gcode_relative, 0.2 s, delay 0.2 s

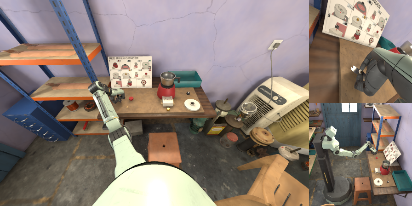R 736 297 48, 3 -2 -100, 82 -57 3, 7, tips 22 36 129, 24 72 131, 8 53 80, -13 50 71. Base. Head 0 46. Camera 111 0 665, 69 0 -72, 0 -100 0

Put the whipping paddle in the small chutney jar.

G91 G1 X-12.9 Y-19.2 Z2.8 A-0.1 B-0.1 C14.4 S0.0
M100 (ring) 0.0 1.0 -0.5
